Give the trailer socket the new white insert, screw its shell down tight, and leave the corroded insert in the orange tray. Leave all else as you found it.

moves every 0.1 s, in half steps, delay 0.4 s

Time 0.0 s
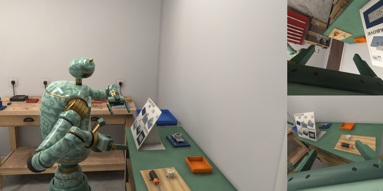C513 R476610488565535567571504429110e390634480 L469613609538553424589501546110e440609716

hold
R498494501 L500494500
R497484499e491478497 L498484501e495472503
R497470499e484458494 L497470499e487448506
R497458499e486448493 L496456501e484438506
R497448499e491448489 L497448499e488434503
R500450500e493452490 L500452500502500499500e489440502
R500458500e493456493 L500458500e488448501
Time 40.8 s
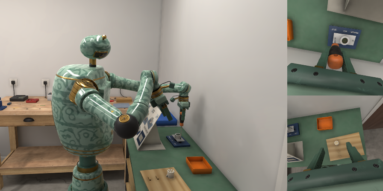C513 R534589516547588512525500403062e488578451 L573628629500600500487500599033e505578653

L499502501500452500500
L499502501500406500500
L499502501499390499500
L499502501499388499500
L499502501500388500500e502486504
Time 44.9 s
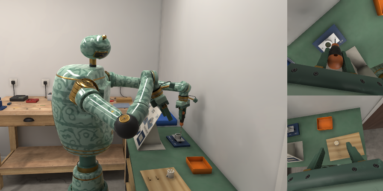C513 R534589516547588512525500403062e488578451 L573627629500600500428500431033e506572655

L499498499499610501500
L500498500501610501500
L499498499503612500500
L499500499500612500500
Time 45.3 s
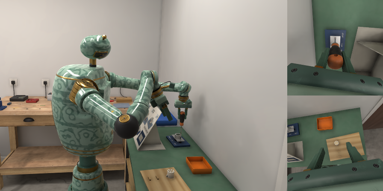C513 R534589517547588512525500403062e488578451 L573627629500600501401500510033e506574654

L499500501500604500500
L499506501500564500500
L499512499500522500500
L499508499
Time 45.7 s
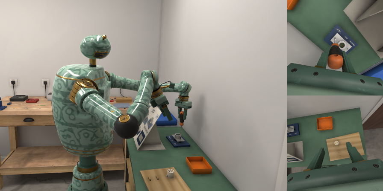C513 R534589517547588512525500403062e488578451 L573626629500600500442500582033e506577653

hold
hold
hold
L500502500500452500500e502490504
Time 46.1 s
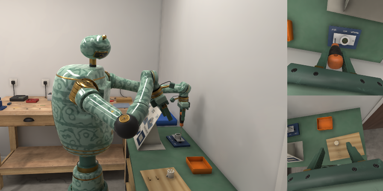C513 R534589517547588512525500403062e488578451 L573628629500600500489500599033e505579652

L500502500500404500500
L500502503499388499500
L499502501499388499500
L499502501499388499500
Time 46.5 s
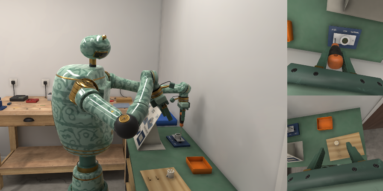C513 R534589517547588512525500403062e488578451 L573628629500600500484500599033e505579652

L499502501500388500500
L499502501500388500500
L499502501500388500500
L499502501501386499500
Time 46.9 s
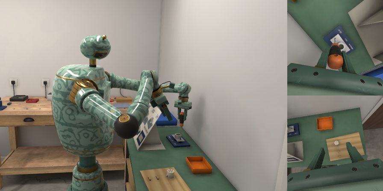C513 R534589516547588512525500403062e488578451 L573628629500600500416501554033e505577653

L499502501501388499500
L499502501499388499500
L499502504499388499500
L500502503500388500500e503482500
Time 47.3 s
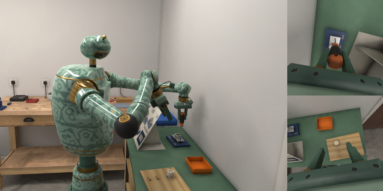C513 R534589516547588512525500403062e488578451 L573628629501600500404500472033e506575654

L499502501500388500500
L499502501501388499500
L499502501501390499500
L499502501501388499500
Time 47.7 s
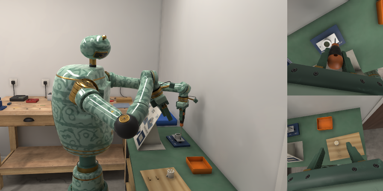C513 R534589516547588512525500403062e488578451 L573628629501600500449500414033e506573655

L499502501501388499500
L497502503501390499500
L499502504499390499500
L500500503500388500500
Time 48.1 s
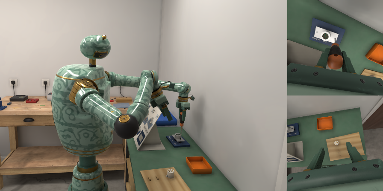C513 R534589516547588512525500403062e488578451 L573628629501600500541500409033e506570655

L499498501501396499500
L499492501501436499500
L499488501503486500500
L499490501503544500500
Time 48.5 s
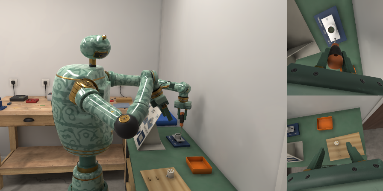C513 R534589516547588512525500403062e488578451 L573628629500600499596499472033e506567656

L499494499501592501500
L499498499500608503500e497508500
L500500500500610503500
L500498500501612501500
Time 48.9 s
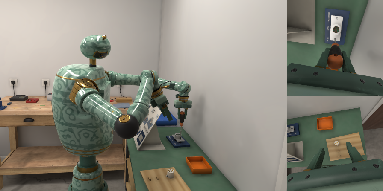C513 R534589517547588512525500403062e488578451 L572627629500600501600500503033e506565655

L497500500501612501500
L499500501500612503500
L500498500500612503500
L499498499501610501500
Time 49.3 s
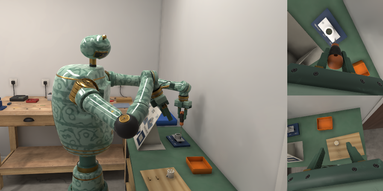C513 R534589517547588512525500403062e488578451 L573626629500600500571500429033e506567655

L499498499501610501500
L500500500501610501500
L500500500500612500500
L499500499501612501500
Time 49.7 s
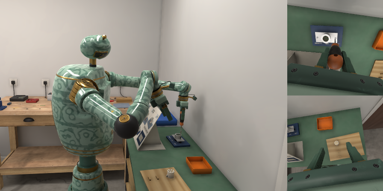C513 R534589517547588512525500403062e488578451 L573626629500600500492500400033e506570655

L499498501501610501500e501504499
L500498500501612501500
L500498500501610501500
L499498499501610501500
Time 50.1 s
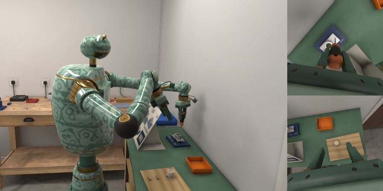C513 R534589517547588512525500403062e488578451 L573626629501600500420500440033e506573654

L499500499499612501500
L499498499499612501500
L499498499501612501500
L499500499503612500500
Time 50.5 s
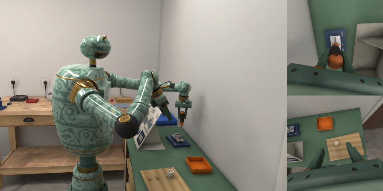C513 R534589517547588512525500403062e488578451 L573626629500600500402500521033e506575654

L500500500500604500500
L500506500499562501500
L499512501500520500500
L497508500
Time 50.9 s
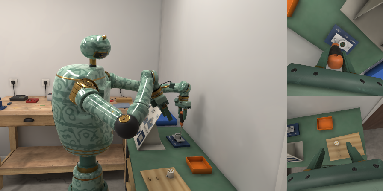C513 R534589517547588512525500403062e488578451 L573626629500600500443500582033e506577652

hold
L500502500500500500500
hold
hold
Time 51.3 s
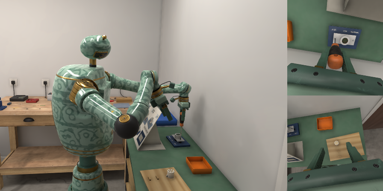C513 R534589516547588512525500403062e488578451 L573628629500600500490500599033e505579652

L499502501500452500500
L499502501499404499500
L499502501499388499500
L500502500500386500500e499488504
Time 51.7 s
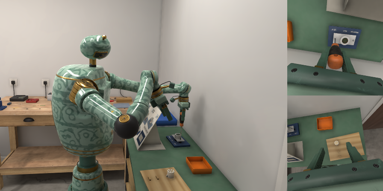C513 R534589516547588512525500403062e488578451 L573628629500600500490500599033e505579652

L500502500500386500500
L499502501499388499500
L499502501500388497500
L499502501500386500500
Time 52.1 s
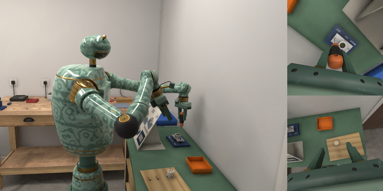C513 R534589517547588512525500403062e488578451 L573628629500600500430501572033e505578652

L499502501500388500500
L499502501500386500500
L499502501499386499500
L499502501500388497500e502482507
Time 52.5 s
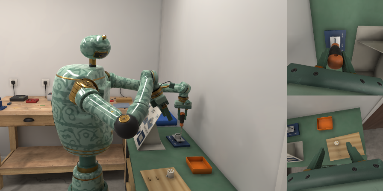C513 R534589516547588512525500403062e488578451 L573628629501600500400501505033e505576654

L499502501500390500500
L500502503500388500500
L499502501500388500500
L497502503500388497500
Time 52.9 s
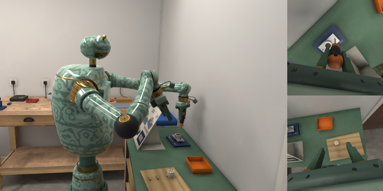C513 R534589516547588512525500403062e488578451 L573628629501600500440500420033e505574654

L497502503500390497500
L500502503500388500500
L500502503500388500500
L499502501501390499500
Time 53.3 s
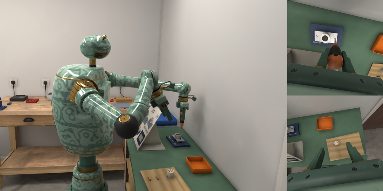C513 R534589516547588512525500403062e488578451 L573628629501600500521500402033e506571655

L499500501501390499500
L499496501501396499500
L499492501501436499500
L499488501503486500500
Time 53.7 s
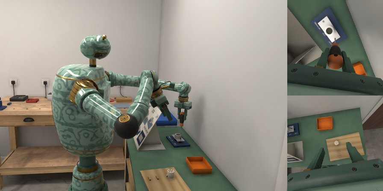C513 R534589516547588512525500403062e488578451 L573628629500600500588499452033e506568655

L499490501501544501500
L499496499500590503500
L500498500501610501500
L500498500500610500500
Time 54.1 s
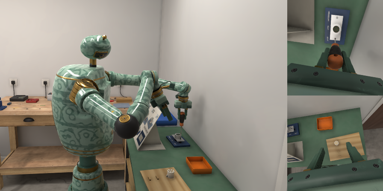C513 R534589516546588512525500403062e488578451 L572627629500600500600500508033e506566656

L497500500500610503500
L499498501501612501500
L499498499501612501500e497508500
L500500500501610501500
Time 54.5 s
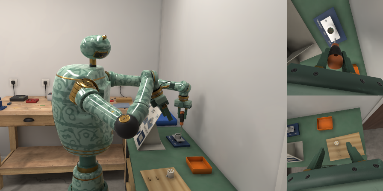C513 R534589517547588512525500403062e488578451 L573626629501600501583500445033e506568655

L500500500501610501500
L499500499501610501500
L499498499501612501500
L499498499500612503500
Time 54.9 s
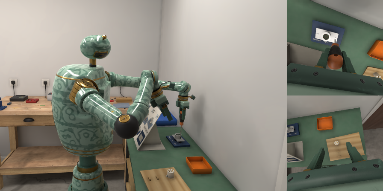C513 R534589516547588512525500403062e488578451 L572626629501600500513500401033e506570655

L500498500501610501500
L500498500501610501500
L499500499501612501500
L499500499500612500500
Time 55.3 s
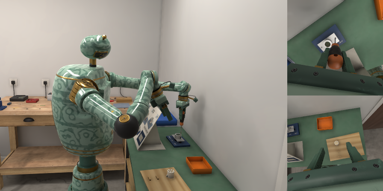C513 R534589517547588512525500403062e488578451 L572626629501600500434500425033e506573655

L500498500500610500500
L500498500501610501500e500502497
L499498499501612501500
L499498499501612501500
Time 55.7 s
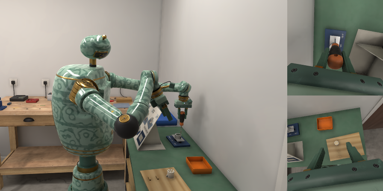C513 R534589517547588512525500403062e488578451 L573626629500600500400500490033e506575653

L499500499500610500500
L499500501500604500500
L499506501500564500500
L500510500500522500500
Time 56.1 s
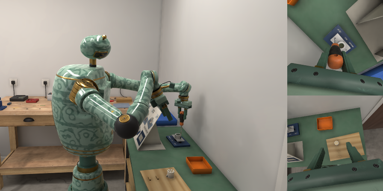C513 R534589517547588512525500403062e488578451 L573626629500600500435500576033e505577653

L500508500
hold
hold
hold
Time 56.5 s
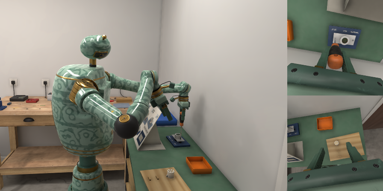C513 R534589517547588512525500403062e488578451 L573627629500600500489500599033e505579652

L500502500500452500500
L500502500500402500500
L499502501499386499500
L499502501500384497500
L499502501499384499500
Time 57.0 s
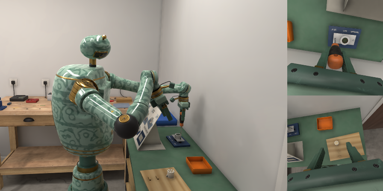C513 R534589516547588512525500403062e488578451 L573628629500600500486500599033e505579652

L499502501499384499500
L499502501500384500500
L500502500500386500500
L499502501501386499500e502486504
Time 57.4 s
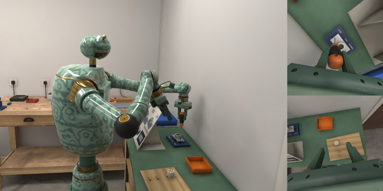C513 R534589516547588512525500403062e488578451 L573628629501600500416501554033e505578652

L499502501500384497500
L499502501499384499500
L500502503500386500500
L499502501500388500500
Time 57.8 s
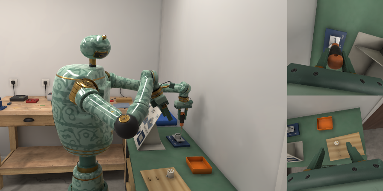C513 R534589516547588512525500403062e488578451 L573628629500600500404500471033e505576653

L499502501500386497500
L499502501500386497500
L500502503499386499500
L500502503500386500500
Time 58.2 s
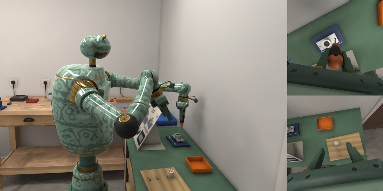C513 R534589516547588512525500403062e488578451 L573628629500600500462500408033e506574654

L499502501500386500500
L499502501501388499500e499482504
L499502501501386499500
L499500501501386499500
